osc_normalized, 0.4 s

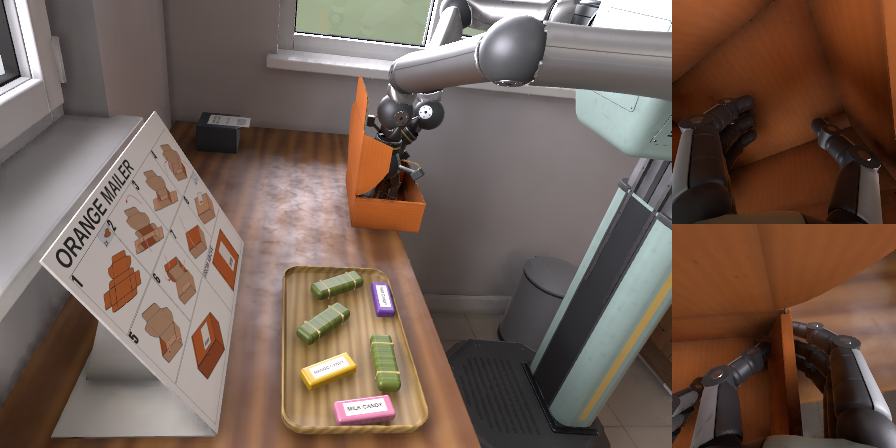R 568 -210 833, 65 -3 -76, 1 -100 4, 19, tips 0 -23 144, 23 14 145, 0 14 145, -23 13 145. L 537 -58 821, 4 -5 -100, 54 84 -2, 65, tips 0 42 145, 23 -41 146, 0 -41 147, -23 -41 147. Base. Camera 702 893 1336, -7 -85 -52, -99 1 12

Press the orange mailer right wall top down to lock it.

[-0.006, -0.009, 0.012, 0.098, 0.010, 0.083, 1.00, 0.000, 0.020, -0.013, 0.000, -0.009, -0.006, 0.000, -0.019, -0.009, 0.000, -0.009, -0.006, 0.000, 0.000, 0.000, 0.000, 0.000, 0.000, -0.14, 0.000, 0.009, -0.007, 0.000, 0.000, 0.000, 0.000, 0.000, 0.000, 0.000, 0.000, 0.000, 0.000, 0.000, 0.000]
